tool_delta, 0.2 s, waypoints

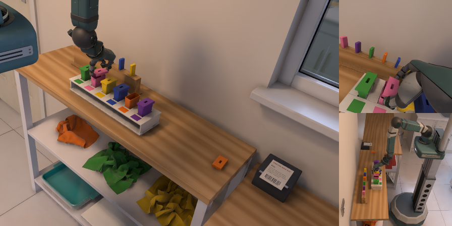R -177 616 1090, -22 94 25, 75 0 66, 36, tips 15 11 124, 15 79 126, 7 45 63. Camera 737, 9 58 81, 99 -15 0

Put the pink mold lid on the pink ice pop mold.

R504499508500500500485t500511499i501489499m500500500
